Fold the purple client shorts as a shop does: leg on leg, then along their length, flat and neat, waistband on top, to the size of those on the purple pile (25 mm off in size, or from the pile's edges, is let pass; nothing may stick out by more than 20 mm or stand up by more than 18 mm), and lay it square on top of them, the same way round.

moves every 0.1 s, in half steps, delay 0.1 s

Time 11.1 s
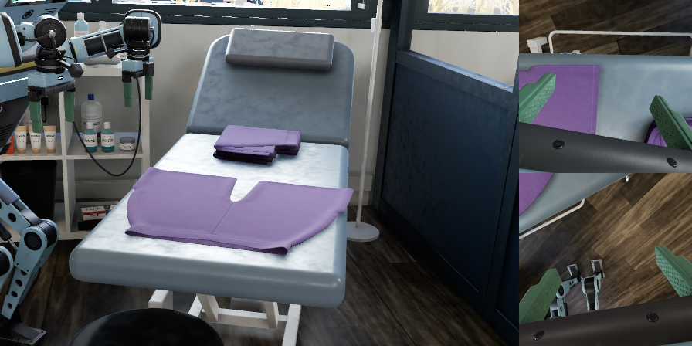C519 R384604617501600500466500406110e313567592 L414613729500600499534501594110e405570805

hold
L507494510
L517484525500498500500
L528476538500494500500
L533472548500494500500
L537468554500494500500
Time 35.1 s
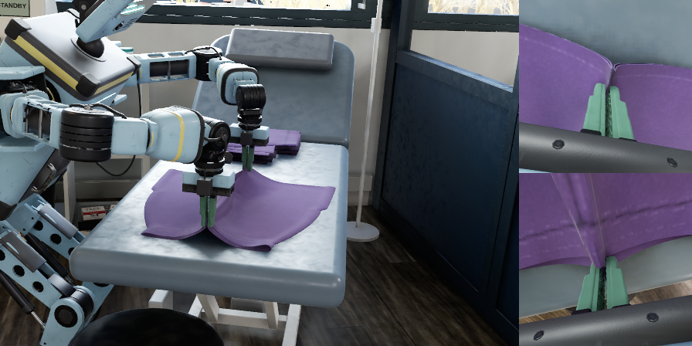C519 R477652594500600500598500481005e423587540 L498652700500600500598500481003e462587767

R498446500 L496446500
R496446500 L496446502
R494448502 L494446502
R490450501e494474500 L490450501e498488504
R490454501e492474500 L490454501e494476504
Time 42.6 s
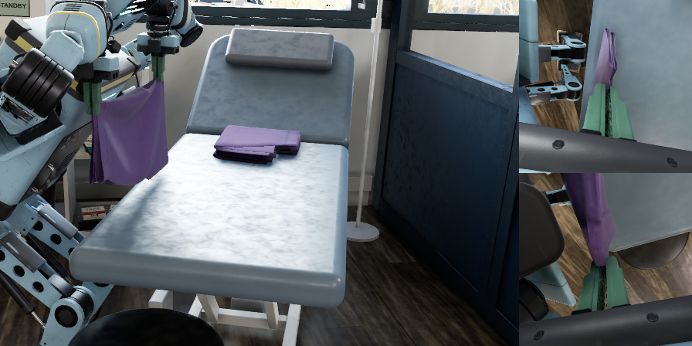C519 R410593607500600500598500481005e405563534 L431593713500600500598500481003e441563786

hold
hold
hold
hold
hold
hold
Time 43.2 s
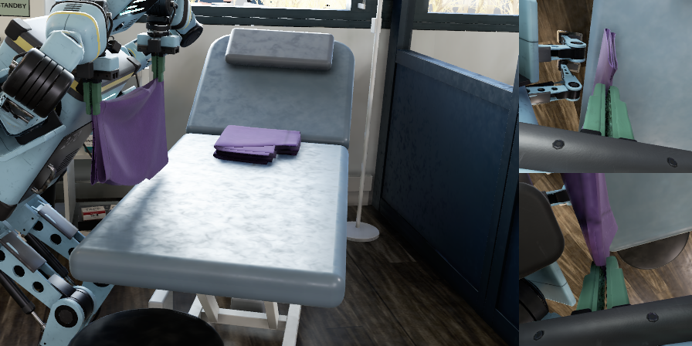C519 R410593607500600500598500481005e405563534 L431593713500600500598500481003e441563786

hold
hold
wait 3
R506510498 L508508498
R514520497 L514520497
R518524497 L518526497
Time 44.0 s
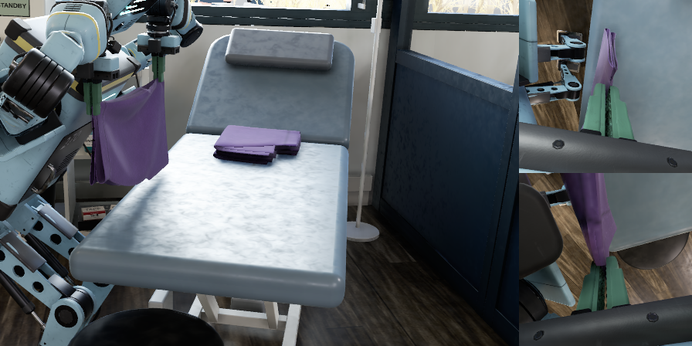C519 R410594607500600500598500481005e405563534 L431594713500600500598500481003e441563786

R520526497 L520526497
R522528495 L522526495
R526526493 L526526495
R530526494 L530528494
R532528494 L532528494
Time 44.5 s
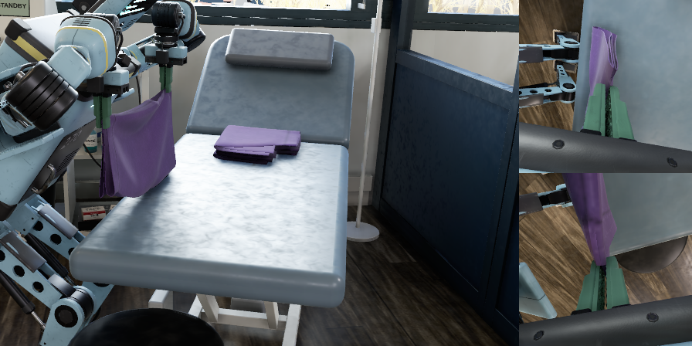C519 R416602606500600500598500481005e406569533 L437601712499600500598501481003e444568785

R536528494 L534528494
R538528492 L538528494
R538530492 L540530492
R538532492 L540532492
R540534492500500500500e504518498 L540536492e508516496
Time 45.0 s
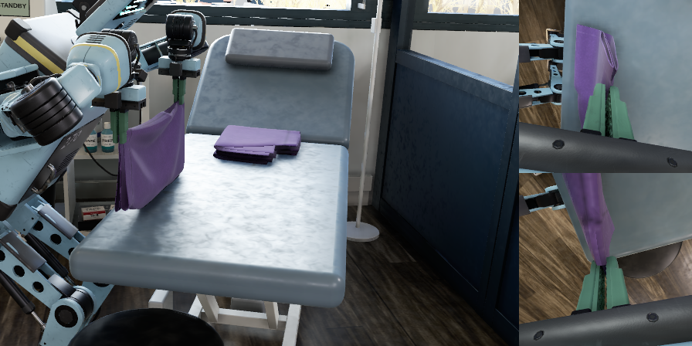C519 R426610604500600500598500481005e408576532 L447609710499600500598501481003e447574784

R540536492 L540536492500500500500
R540536492500500502500 L538536492500500502500
R540538492502500504500 L538538492500500504500
R540540492502500504500 L540540494500500504500
R540540492502500504500 L540540494502500504500
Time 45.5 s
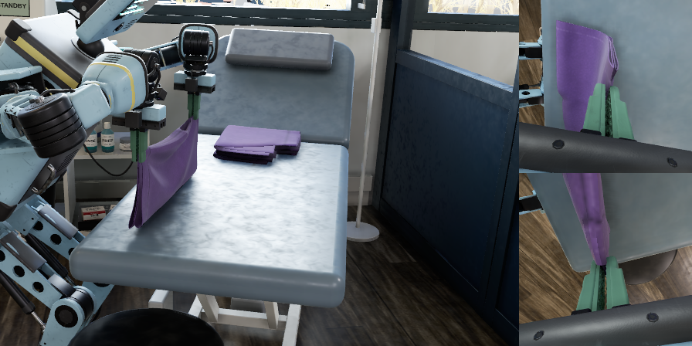C519 R436619602498600500598502481005e411582532 L457618708498600500598502481003e450580782

R540540492500500504500 L540540492502500504500
R540540492500500506500 L540542492502500506500
R540540492502500506500 L540542492502500506500
R538540492502500506500 L538540492502500506500e513510487
R538540492502500504500 L538540492500500506500e513514485
